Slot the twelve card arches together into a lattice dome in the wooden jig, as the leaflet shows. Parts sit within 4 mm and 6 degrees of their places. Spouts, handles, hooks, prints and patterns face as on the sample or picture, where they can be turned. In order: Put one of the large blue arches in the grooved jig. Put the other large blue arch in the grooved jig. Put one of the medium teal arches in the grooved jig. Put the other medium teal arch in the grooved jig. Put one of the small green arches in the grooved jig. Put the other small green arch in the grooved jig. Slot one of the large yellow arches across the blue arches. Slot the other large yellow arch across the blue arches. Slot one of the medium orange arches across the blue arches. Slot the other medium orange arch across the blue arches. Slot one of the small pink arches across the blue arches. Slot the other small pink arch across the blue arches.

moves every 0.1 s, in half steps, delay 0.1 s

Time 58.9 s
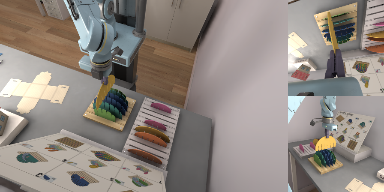C555 R474616342499600500594501466001e439518399

R502518499500498500500
R501526502
R500530503
R501534504
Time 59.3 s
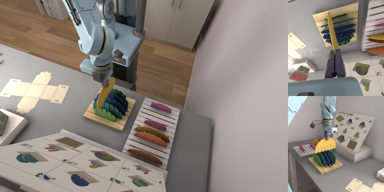C555 R475620342499600500594501467001e439519397

R503536503
R503536503
R501532502
R501520502
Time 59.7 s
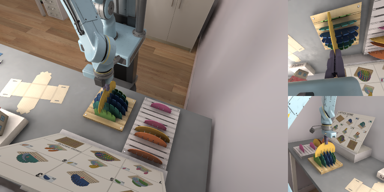C555 R475627343499600500594501467001e440522393

hold
R500502500
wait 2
R500504500
R500510500
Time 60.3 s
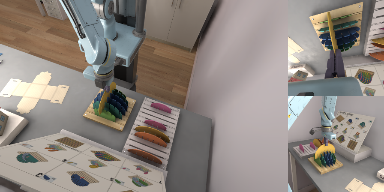C555 R475629343499600500594501467001e440523392

R500512500
R500512497
R500512497
R500512500
